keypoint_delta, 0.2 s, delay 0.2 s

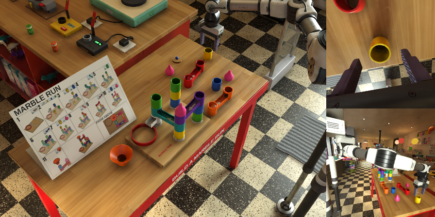R 218 1059 1362, 0 100 0, -75 0 66, 68. Base. Camera 1145, 0 74 67, 100 0 0

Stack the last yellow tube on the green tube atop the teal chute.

R500528499500501500500500500
